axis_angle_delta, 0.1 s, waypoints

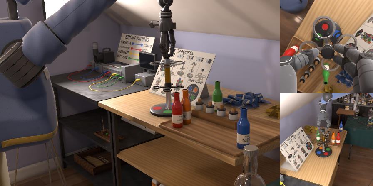R 750 209 309, -1 0 -100, 57 82 -1, 34, tips 0 -29 176, 15 27 178, -15 27 177. Base. Camera 169 -1652 663, 22 94 -27, 97 -24 -6

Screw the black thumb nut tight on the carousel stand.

position: 0.1 0.0 0.1; rotation: 0.01 0.01 1.00 38.4; gripper: 3.6; thumb: 0.0 0.0 0.0; index: 0.0 0.0 0.0; middle: 0.0 0.0 0.0
base: 0.0 0.0 0.0
